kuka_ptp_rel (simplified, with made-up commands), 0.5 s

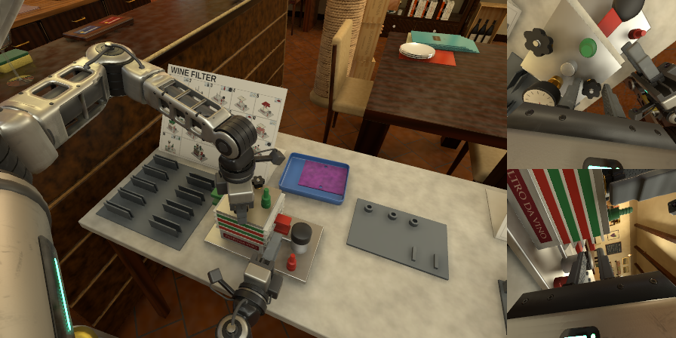R joints 4 11 -56 95 -85 -24 5, 426 80 96, 86 51 0, 1 0 100, 21. L joints 90 46 -103 115 84 -78 43, 390 167 149, 1 0 -100, -45 -89 -1, 40. Torso joints 472. Base. Camera 192 -179 662, 40 59 -70, 82 -57 -1

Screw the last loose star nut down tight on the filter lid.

R: PTP_REL {A1 0.00, A2 0.03, A3 -0.03, A4 -0.06, A5 -0.21, A6 -0.03, A7 0.25}
L: PTP_REL {A1 -1.37, A2 0.38, A3 1.61, A4 0.12, A5 -0.55, A6 -0.68, A7 58.76}
